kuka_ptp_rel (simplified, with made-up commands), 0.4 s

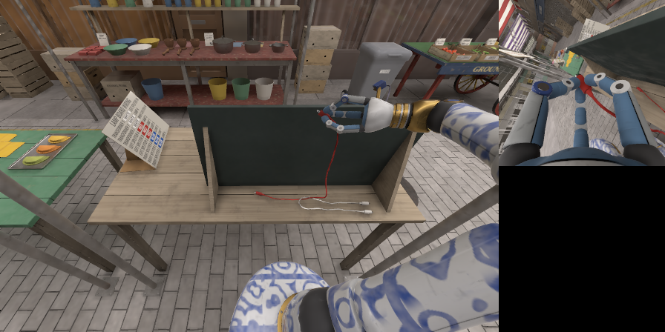R joints 87 28 63 94 53 81 74, 504 -72 485, 42 88 -23, -7 -22 -97, 11, tips 0 -12 145, 15 5 146, -13 4 146. Torso joints 568. Base. Head 0 46. Camera 21 151 773, 70 0 -72, 0 -100 0

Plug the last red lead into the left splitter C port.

PTP_REL {A1 -0.38, A2 0.30, A3 0.38, A4 -10.19, A5 2.28, A6 2.44, A7 8.95}
GRIP(0.0)
